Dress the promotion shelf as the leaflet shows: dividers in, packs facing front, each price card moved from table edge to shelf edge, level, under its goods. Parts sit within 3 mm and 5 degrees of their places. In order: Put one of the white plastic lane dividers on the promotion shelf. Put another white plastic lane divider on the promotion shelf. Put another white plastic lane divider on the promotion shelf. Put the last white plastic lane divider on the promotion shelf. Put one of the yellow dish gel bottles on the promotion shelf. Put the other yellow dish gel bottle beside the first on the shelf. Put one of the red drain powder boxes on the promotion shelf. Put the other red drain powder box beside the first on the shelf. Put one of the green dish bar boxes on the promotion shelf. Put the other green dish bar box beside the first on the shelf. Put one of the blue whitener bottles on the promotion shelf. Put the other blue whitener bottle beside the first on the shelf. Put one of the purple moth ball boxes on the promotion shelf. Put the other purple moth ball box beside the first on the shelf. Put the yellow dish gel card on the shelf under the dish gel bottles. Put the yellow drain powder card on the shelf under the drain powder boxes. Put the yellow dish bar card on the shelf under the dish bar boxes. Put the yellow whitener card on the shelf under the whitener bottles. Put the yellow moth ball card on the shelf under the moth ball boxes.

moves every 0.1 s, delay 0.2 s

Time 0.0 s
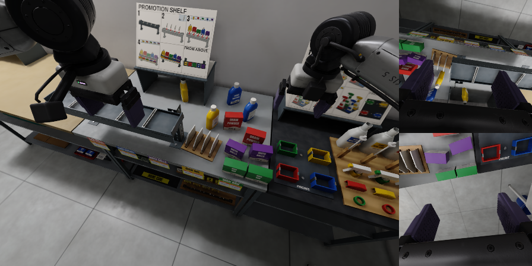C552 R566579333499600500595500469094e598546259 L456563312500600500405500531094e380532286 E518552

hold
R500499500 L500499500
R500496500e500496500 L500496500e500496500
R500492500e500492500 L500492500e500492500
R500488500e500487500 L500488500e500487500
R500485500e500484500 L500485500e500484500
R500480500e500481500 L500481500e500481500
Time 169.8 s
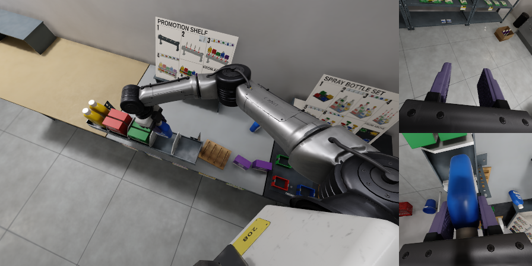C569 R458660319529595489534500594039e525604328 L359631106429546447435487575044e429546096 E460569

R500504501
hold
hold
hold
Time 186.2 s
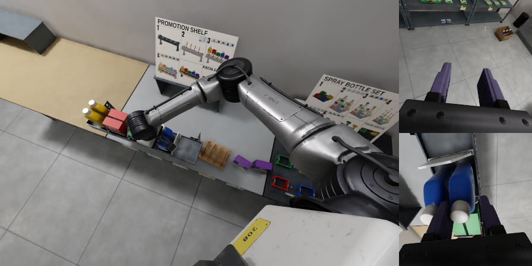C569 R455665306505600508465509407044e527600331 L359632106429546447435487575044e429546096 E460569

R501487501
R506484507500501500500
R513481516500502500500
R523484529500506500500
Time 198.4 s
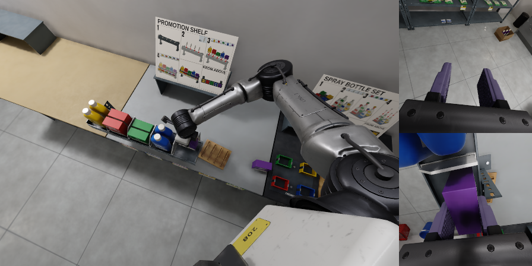C569 R487675309501600500535500594038e560607336 L359632106429546447435487575044e429546096 E460569

R500505499
R500506500
R500506500
R500505500
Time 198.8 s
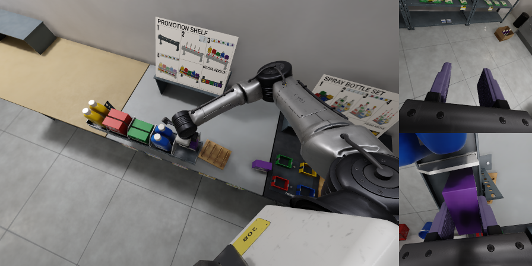C569 R487677309501600500534500594038e560608336 L359632106429546447435487575044e429546096 E460569

R499505500
hold
R500501500
hold
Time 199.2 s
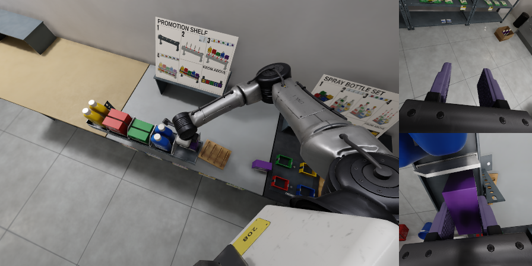C569 R487680309501600500534500594038e560609335 L359632106429546447435487575044e429546096 E460569

hold
R500500500500500500528
hold
hold
hold
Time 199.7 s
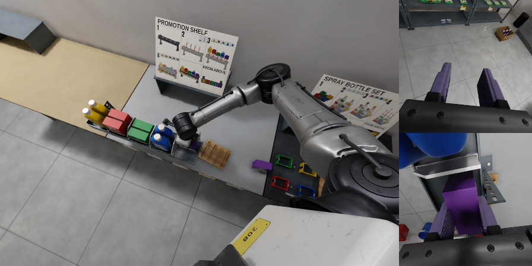C569 R487680309501600500534500594038e560609335 L359632106429546447435487575044e429546096 E460569

hold
hold
hold
hold
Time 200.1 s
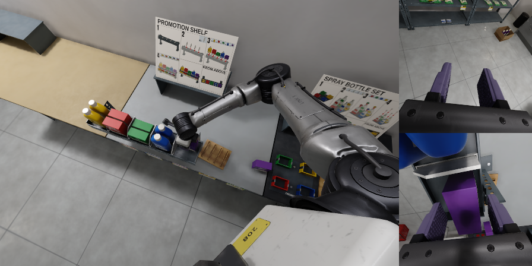C569 R487680309501600500534500594066e560609335 L359632106429546447435487575044e429546096 E460569

R500496500
R500487500
R503479504
R510477511
R520481521500499499500
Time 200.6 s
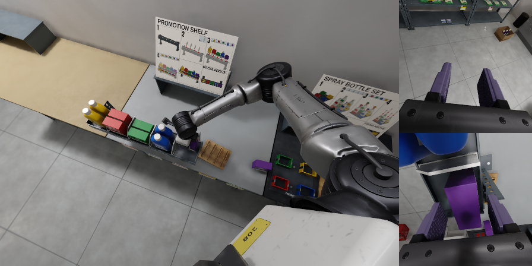C569 R487678309501600500534500594066e560608336 L359631106429546447435487575044e429546096 E460569

R529490531
R535498539
R538504541e540484501
R538506542500499500500e537485499
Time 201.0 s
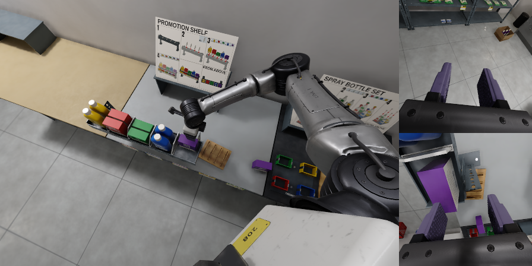C569 R494670317501600500533500594066e570602338 L359631106429546447435487575044e429546096 E460569

R537507542e534485498
R538507541500499500500
R538506541500499500500
R539507540500499500500
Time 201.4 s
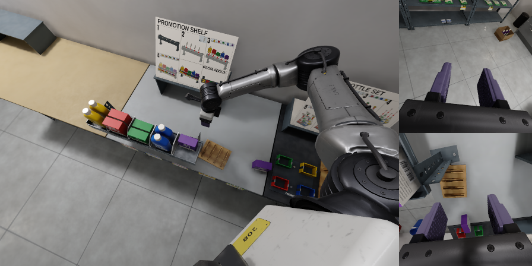C569 R512673337501600500532500595066e586596338 L359631106429546447435487575044e429546096 E460569

R541507538501499500500
R544508534501499500500
R546509529500499500500
R549510519500499500500
